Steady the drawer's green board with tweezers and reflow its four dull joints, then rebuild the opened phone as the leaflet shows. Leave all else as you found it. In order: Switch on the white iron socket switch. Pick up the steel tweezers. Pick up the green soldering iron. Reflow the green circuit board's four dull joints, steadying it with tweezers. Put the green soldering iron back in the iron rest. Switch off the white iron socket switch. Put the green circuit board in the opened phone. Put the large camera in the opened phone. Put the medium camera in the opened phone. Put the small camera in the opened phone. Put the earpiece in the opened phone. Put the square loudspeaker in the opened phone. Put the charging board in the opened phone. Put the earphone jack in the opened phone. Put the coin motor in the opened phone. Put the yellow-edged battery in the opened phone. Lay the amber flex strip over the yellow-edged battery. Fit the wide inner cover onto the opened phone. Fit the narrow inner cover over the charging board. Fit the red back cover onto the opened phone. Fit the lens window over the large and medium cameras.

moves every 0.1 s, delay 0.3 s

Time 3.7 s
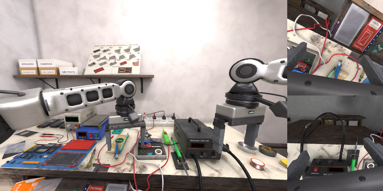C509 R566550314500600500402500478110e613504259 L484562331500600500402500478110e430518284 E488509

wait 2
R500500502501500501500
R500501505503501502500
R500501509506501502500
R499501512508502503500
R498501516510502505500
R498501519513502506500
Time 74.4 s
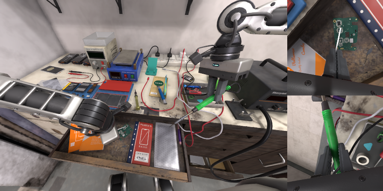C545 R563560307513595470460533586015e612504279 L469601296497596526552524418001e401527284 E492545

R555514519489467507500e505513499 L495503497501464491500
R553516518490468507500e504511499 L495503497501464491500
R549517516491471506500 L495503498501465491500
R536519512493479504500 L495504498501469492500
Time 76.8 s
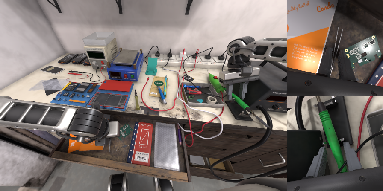C545 R604580324525589461406532512034e616517279 L464606293497597525599500514014e395541278 E492545

R497490500 L500493500e501491502
R495483500 L501489500499503501500e501492502
R493476502 L502487499498506501540
R491469506502502499500 L504490499496513502540
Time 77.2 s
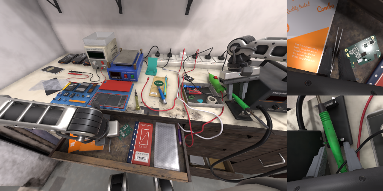C545 R604579324525589461406532513034e616517279 L464605293497597525599500514014e395540278 E492545

R491466511504506497466 L506495499494519503534
R492469517510516493500e491484506 L508497499493523503500
R494475521517526489500e492484504 L508498499492525503500
R496480524522533487500e493487503 L508499499492526503500
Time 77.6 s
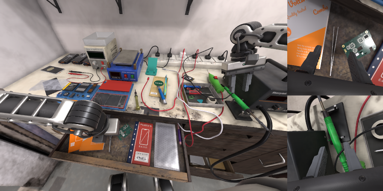C545 R601567326525589463407533515034e615514280 L465601293498598521600503500060e395536279 E492545

R496484526524537487500e493490503 L508499499492526502500
R497485527526539488500e494491503 L508499499492525501500
R497486527527539490500e494491503 L508499499493524500500
R499490528527539493500 L506499499494519500500
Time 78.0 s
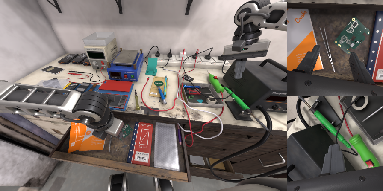C545 R598557335528593476428536559000e612508282 L469600292499599511593505463060e398533282 E492545

R500494530527539495500 L504499499496513500500
R501498532528539497500 L502500500498507500500
R501499532529539499500 L500500500
R501499532529539501500
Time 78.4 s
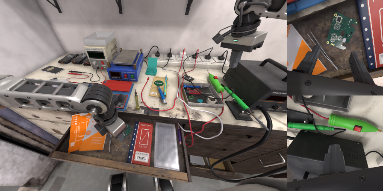C545 R598552347532595496480511597000e609504283 L472600292500600501576500435060e401532284 E492545

R502500532530538503500
R503502532530537506500e497501504
R505503530530537508500
R508507528531536510500
